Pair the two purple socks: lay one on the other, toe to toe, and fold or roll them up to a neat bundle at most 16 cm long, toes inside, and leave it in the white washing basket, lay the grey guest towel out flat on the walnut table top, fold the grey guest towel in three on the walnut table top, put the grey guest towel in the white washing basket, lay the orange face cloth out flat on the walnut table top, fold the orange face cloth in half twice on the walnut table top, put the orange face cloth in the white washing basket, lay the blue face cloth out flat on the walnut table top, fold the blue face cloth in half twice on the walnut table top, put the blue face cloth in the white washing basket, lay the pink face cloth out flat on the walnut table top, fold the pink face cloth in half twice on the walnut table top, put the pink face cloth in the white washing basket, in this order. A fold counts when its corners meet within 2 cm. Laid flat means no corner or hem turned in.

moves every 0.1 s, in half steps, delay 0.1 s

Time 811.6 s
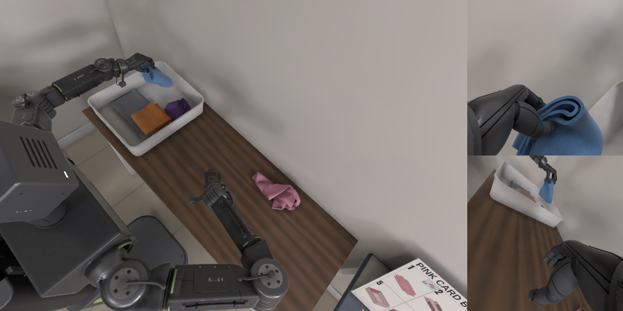C563 R505731329499600506486494599052t513507605i518572606m503572605r490573602l477574591e542661242 L433712461557573538440568459008t514473605i519454607m503452606r490459602l477460592e353686375

L515506514488498519500
L515506516486498522500
L516508519485496524500
L514508521485496524500e539464532
L514508521485496524500e544474528
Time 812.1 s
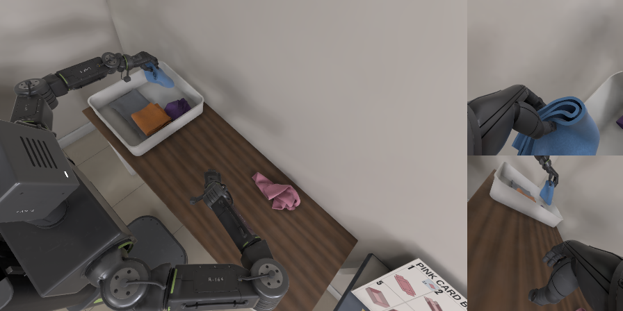C563 R505731329499600506486494599052t513507605i518572606m503572605r490573602l477574591e542661242 L436714465544584531431554451008t514474605i519454606m503453606r490459602l477460592e358676382

L517508520485496524500
L517508520483496525500
L518506519485496524500
L517506518486496522500
L514504515490498517500
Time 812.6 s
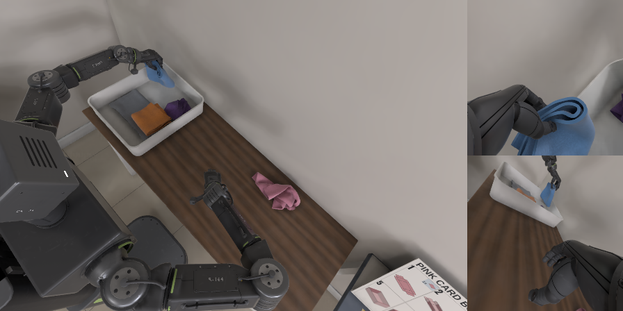C563 R505731329499600506486494599052t513507605i518572606m503572605r490573602l477574591e542661242 L439717470526595520424533443008t513474605i519455606m503453606r490460602l477460592e369672387

L510502510490498513500
hold
hold
hold
L498498496502500501500
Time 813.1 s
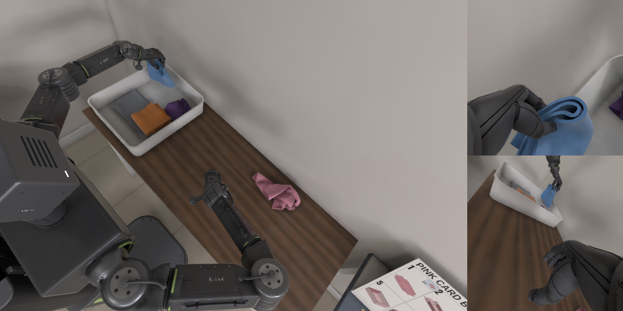C563 R505731329499600506486494599052t513507605i518572606m503572605r490573602l477574591e542661242 L440718471522596516423528442008t513475605i519455606m503453606r490460602l477460592e374671388

hold
hold
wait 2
L501496496
hold
hold
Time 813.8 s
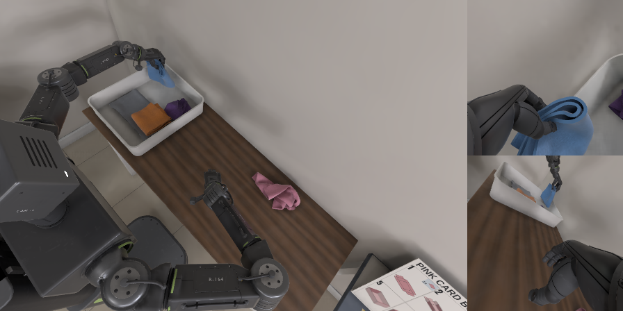C563 R505731329499600506486494599052t513507605i518572606m503572605r490573602l477574591e542661242 L440718471522596517423528442008t513475605i519455606m503453606r490460602l477460592e374671388

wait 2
L502498494 B500501500
L504498491 B500503500
L510498487 B500506500
L512498484 B500509500
L517498480 B500511500
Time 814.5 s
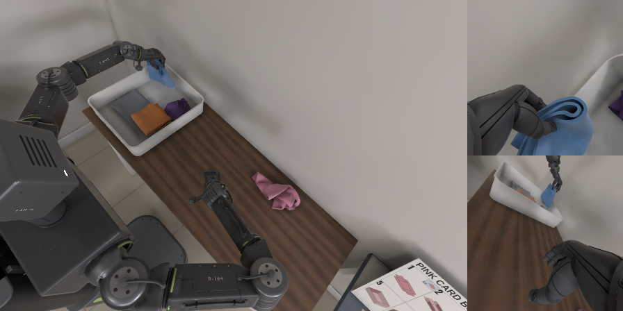C563 R504731330499600506486493599052t513507605i518572606m503572605r490573602l477574591e540661243 L440718471522596517423528442008t513475605i519455606m503453606r490460602l477460592e372671390

L520498477 B500513500
L523496472 B500514500
L523496472 B500514500
L523498472 B500514500
L522496474 B500513500
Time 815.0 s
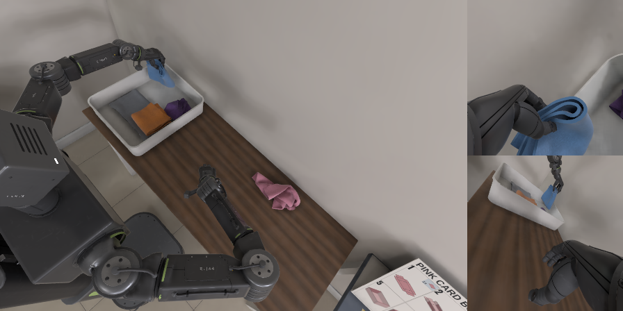C563 R498731336499600506486494599052t513507605i518572606m503572605r490573602l477574591e535661248 L440718471522596517423528442008t513475605i519455606m503453606r490460602l477460592e365670395

L518498479 B500510500
L516496482 B500507500
L511496486 B500505500
hold
hold
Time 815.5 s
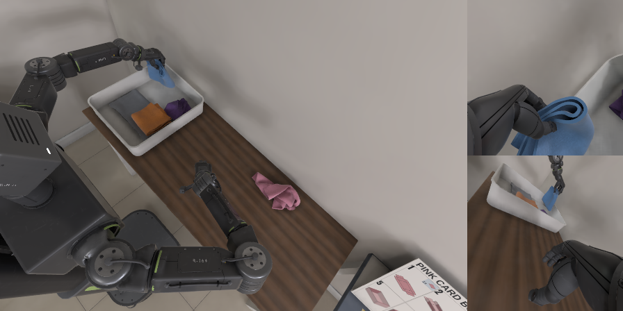C563 R496731339499600506486494599052t513507605i518572606m503572605r490573602l477574591e532661251 L440718471522596517423528442008t513475605i519455606m503453606r490460602l477460592e362670398

hold
hold
hold
hold
hold
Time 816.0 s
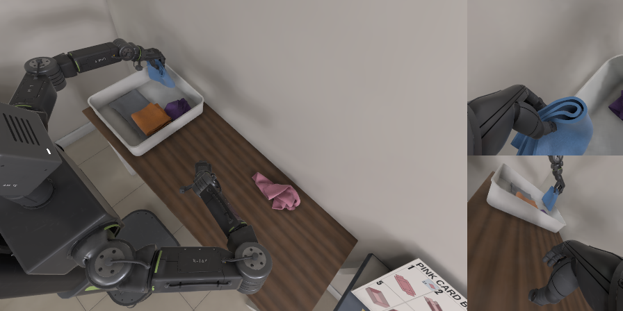C563 R496731339499600506486494599052t513507605i518572606m503572605r490573602l477574591e532661251 L440718471522596517423528442008t513475605i519455606m503453606r490460602l477460592e362670397

hold
L503498500500504500500
L506498505500510500500
L510502510500520500500
L514504515500528500500
L515508516500532500500
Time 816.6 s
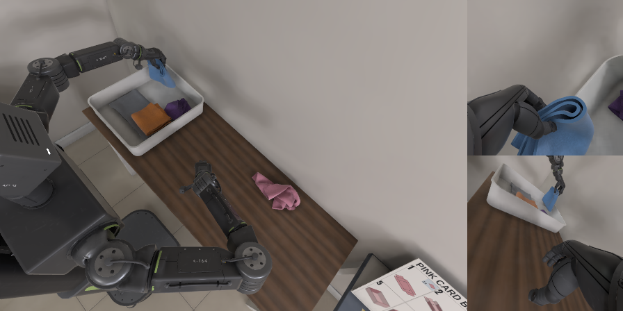C563 R496731339499600506486494599052t513507605i518572606m503572605r490573602l477574591e532661251 L442719473523596514418527450008t514475605i519455606m503453606r490460602l477460592e367672398

L515508514500530500500
L512510511503526500500
L508512506503522500500
L505514504500518500500
L503514500500512500500
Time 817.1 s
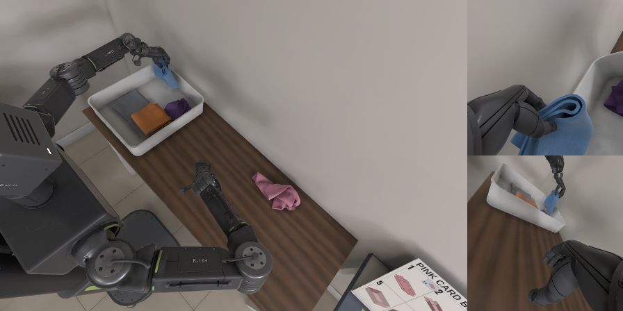C563 R496731339499600506486494599052t513507605i518572606m503572605r490573602l477574591e532661251 L444721476526596509410528467008t514475605i519455606m503453606r490460602l477460592e384674399

L502516494
L496518492
L488522489501498498500
L485524484502496497500
L482524481504496495500
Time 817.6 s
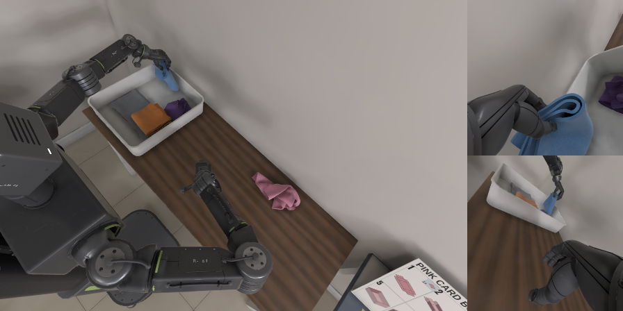C563 R496731339499600506486494599052t513507605i518572606m503572605r490573602l477574591e532661251 L444726475527596509409529469008t515475605i519455606m503453606r490460602l477460592e385676398

L482522481502494494500
L482522481502494494500
L484522481502494494500
L484522481503494492500
L484520481503492492500
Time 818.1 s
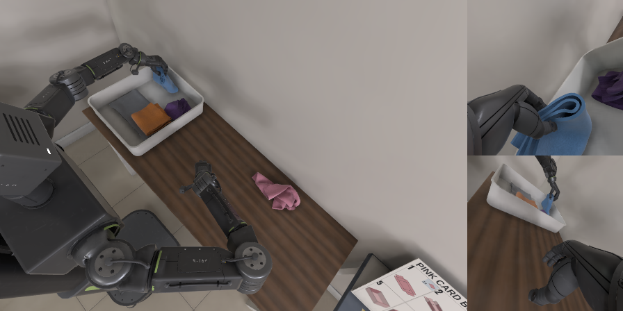C563 R496731339499600506486494599052t513507605i518572606m503572605r490573602l477574591e532661251 L441731472530595512412533466008t514474605i519455606m503453606r490460602l477460592e373681396

L482520481503492492500
L483516482503492492500
L486512485502494494500
L491508488502496494500
hold
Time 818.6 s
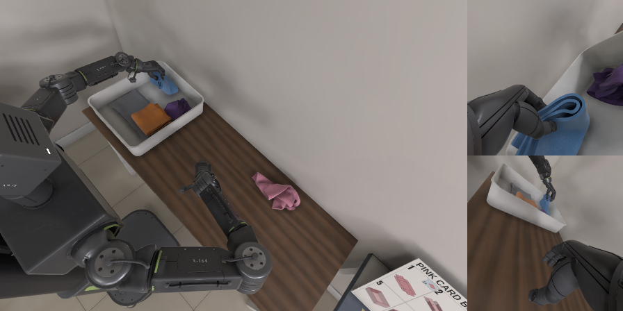C563 R496731339499600506486494599052t513507605i518572606m503572605r490573602l477574591e532661251 L437736469534593516416538462008t514474605i519455606m503453606r490460602l477460592e365685393

hold
hold
hold
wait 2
L496500495501498498500
L494504491
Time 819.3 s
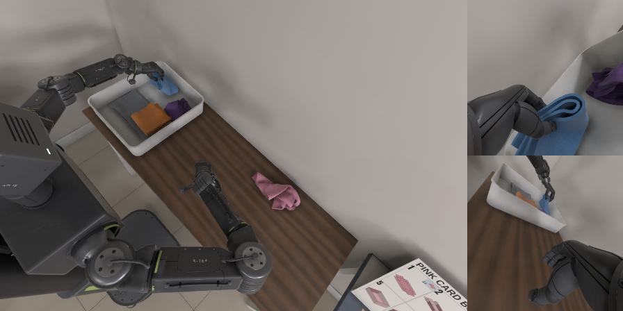C563 R496731339499600506486494599052t513507605i518572606m503572605r490573602l477574591e532661251 L437736469536592517417539461008t514474605i519455606m503453606r490460602l477460592e365685393

L490510487502494494500
L485516484503492492500
L482520481504490491500
L480520480504490491500
L481522478504492491500
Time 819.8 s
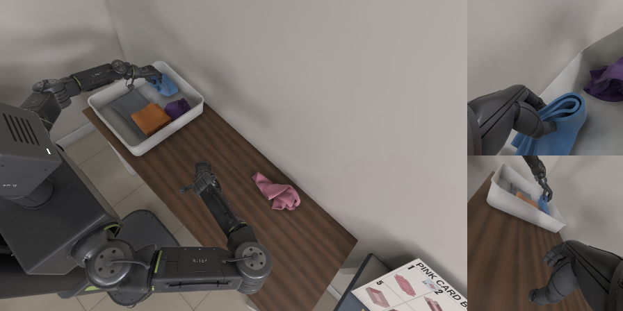C563 R496731339499600506486494599052t513507605i518572606m503572605r490573602l477574591e532661251 L434740465540589522422545457008t514474605i519455606m503453606r490460602l477460592e359688390

L481520478504492491500
L481520476505490494500
L480520477505490494500
L480520477505490494500
L480520477503492492500
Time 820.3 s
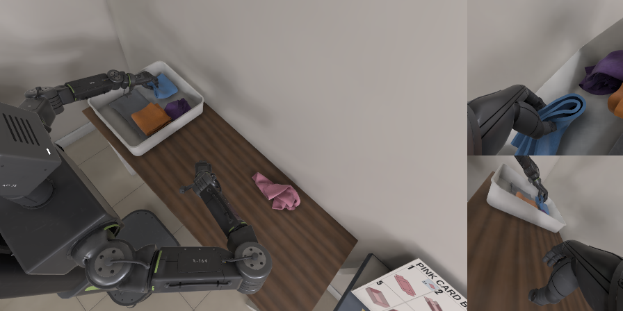C563 R496731339499600506486494599052t513507605i518572606m503572605r490573602l477574591e532661251 L429745461543586528428551453008t513474605i519455606m503453606r490460602l477460592e352693384

L481520478505492494500
L481518478505492494500
L486514482504492495500
L490510487
L493504492
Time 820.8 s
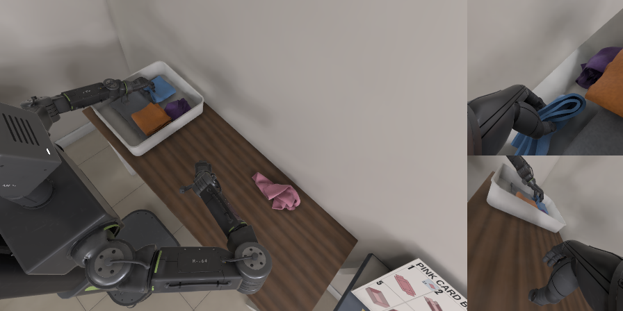C563 R496731339499600506486494599052t513507605i518572606m503572605r490573602l477574591e532661251 L426749458544584532432554451008t513474605i519455606m503453606r490459602l477460592e349698378

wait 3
L500498497
Li498511496r500502499
Lt501484495i498508497m500505497r500499499l499498500
L498498496499500502500t500491498i499502499m500501499r500495500l499494500
Lt500497499i500496499m500498499r500493500l500490500
L496498495499500502500t500496499r500493500l500493500
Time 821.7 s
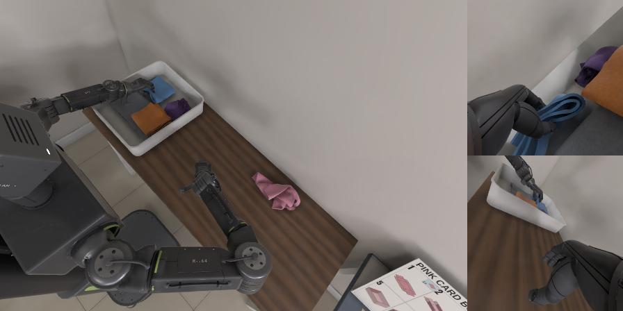C563 R496731339499600506486494599052t513507605i518572606m503572605r490573602l477574591e532661251 L426749457544584531432554450011t513474605i518451607m503451606r489454602l477454592e348698378

L498500493499500502500t500499499i499496498m501497499r500492500l500493500
L496500495498500503500t500498499r500496500
L496498495t499501499i499496498m501496499r500496500l500494500
L495496494t499502499m500496499r500497500
L495496494499500502500t499504500i500495500m500495500r500496500l500495500
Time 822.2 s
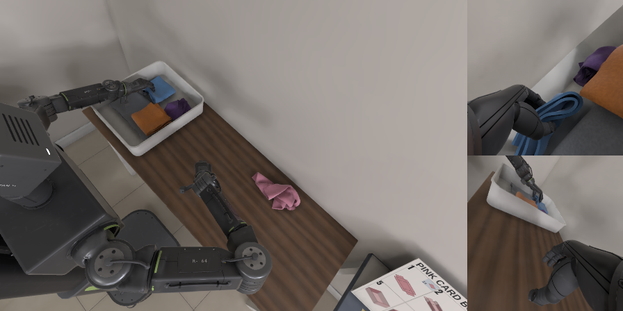C563 R496731339499600506486494599052t513507605i518572606m503572605r490573602l477574591e532661251 L425749457542585530431552450016t513474604i517445604m504446605r489447602l477445592e347696379

L493496492498500503500t500506500r500495500l500495500
L493494492496500505500i501498501
L492492491i501499501m500498500r500497500l500497500
L490490493499500504500
L492488491498500506500t500501500i500499500r500498500l500498500
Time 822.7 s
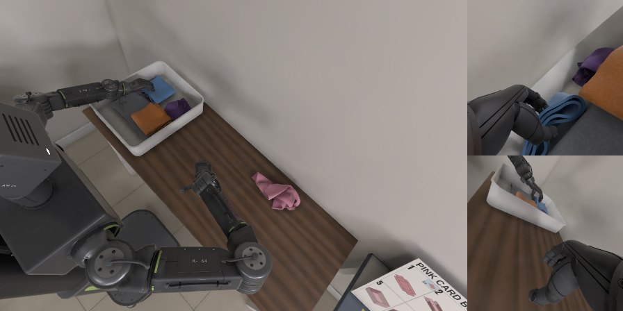C563 R496731339499600506486494599052t513507605i518572606m503572605r490573602l477574591e532661251 L423748455540587529430549449027t512480604i518441605m504441605r489441602l477439592e344692380

L492484491496500505500
L490482490496500505500t500502500i500498500m500498500
L490478490495502506500i500499500r500499500l500499500
L490472490495502506500t500502500i500498500r500498500l500498500
L490460487494500508500
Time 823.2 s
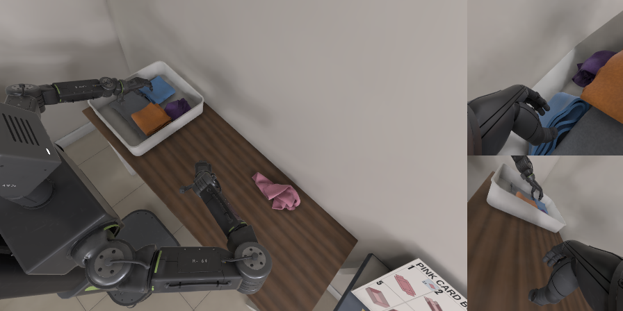C563 R496731339499600506486494599052t513507605i518572606m503572605r490573602l477574591e532661251 L422744454536590526427544448031t512482604i518439605m504439605r489438602l477437592e341683384

L490450487494500508500t500502500i500498500m500498500r500498500l500498500
L488448489494500508500
L490452490495500506500
L490456490495500506500i500499500l500499500
L494460488495500506500
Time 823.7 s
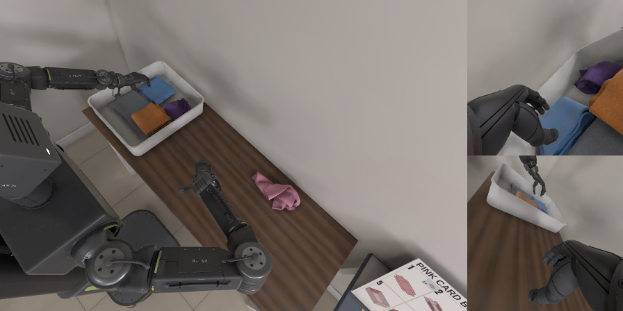C563 R496731339499600506486494599052t513507605i518572606m503572605r490573602l477574591e532661251 L420735451532592523425539446035t512484604i518437605m504437605r489437602l477435592e339665389

L497462488495500506500
L497466488495500506500
L496474492
hold
L497494498
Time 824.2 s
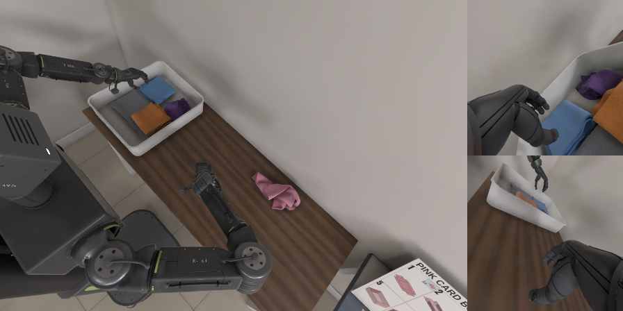C563 R496731339499600506486494599052t513507605i518572606m503572605r490573602l477574591e532661251 L419728449528594520424535445035t512484604i518436605m504437605r489437602l477434592e340654390

Le504500501
Le503502500
Le502502501
Le501502498
Le503504500
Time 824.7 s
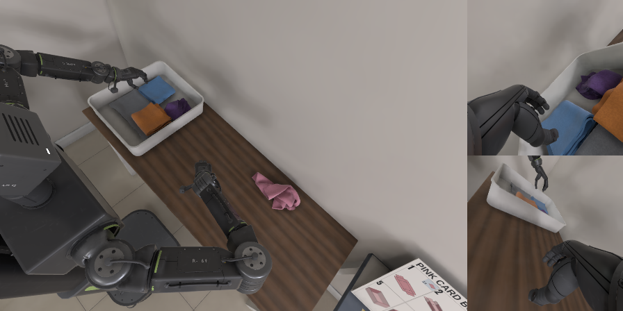C563 R496731339499600506486494599052t513507605i518572606m503572605r490573602l477574591e532661251 L419728450528594520424534445035t512484604i518436605m504437605r489437602l477434592e340655390

Le501504498
Le500504497
Le501506498
Le501506498
Le492522494
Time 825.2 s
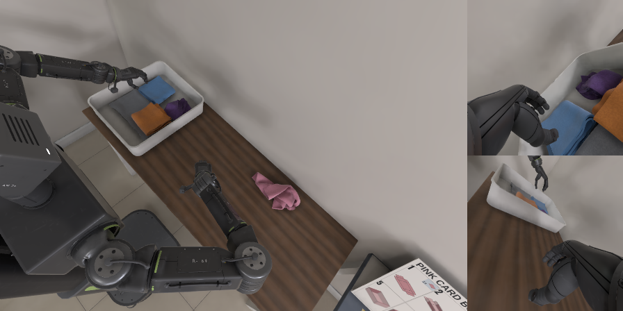C563 R496731339499600506486494599052t513507605i518572606m503572605r490573602l477574591e532661251 L419728450528594520424534445035t512484604i518436605m504437605r489437602l477434592e339656390

Le490524493
Le489530492
Le488534489
Lt500501500m500499500r500499500e485540486
L503486492499500502500e500494500
L508468483496500505500i500499500l500499500
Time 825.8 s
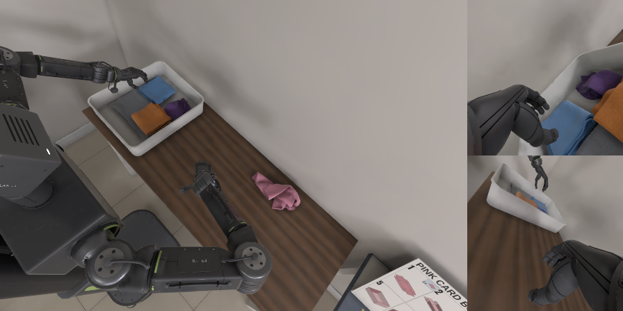C563 R496731339499600506486494599052t513507605i518572606m503572605r490573602l477574591e532661251 L419728449528594520424534445036t512485604i518436605m504436605r489436602l477434592e339655389

L513454472495500506500r500499500
L517448470494500508500
L516458472495500506500
L514470478496500505500
L509482484
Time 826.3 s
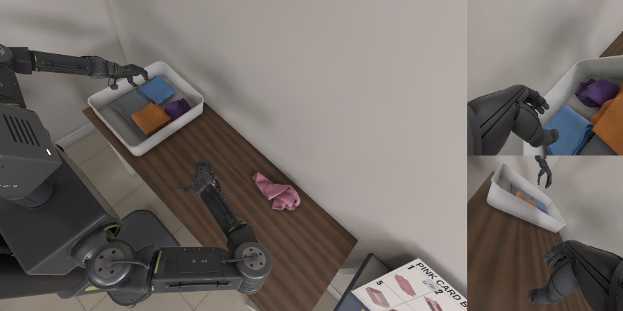C563 R496731339499600506486494599052t513507605i518572606m503572605r490573602l477574591e532661251 L422719444523596517423528443037t512485604i518436605m504436605r489435602l477434592e337651388

hold
hold
hold
Rr500499500 L501496496500502500500
R504498495500502500500 L508494489499504502500
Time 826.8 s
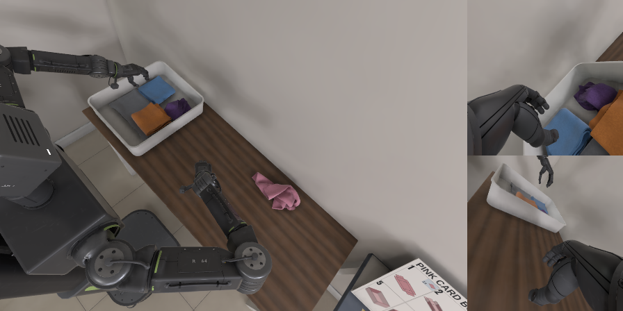C563 R496731339499600506486494599052t513507605i518572606m503572605r490572602l477574591e532661251 L423718443523596516422528444037t512485604i518436605m504436605r489435602l477434592e337651388

R509496494500506500500i500499500m500499500l500499500 L518490479497506500500e504500505
R519492492503514500500t500505500 L535486461496510499500e507504508
R527490491503520500500t500501500r500499500 L549482445494516501500e513502510
R535488487503524500500t500504500i500498500m500499500 L563478433494520501500e521498516
R541488486503524500500t500499500i500499500m500499500r500499500l500499500 L570478427493522500500e528498519
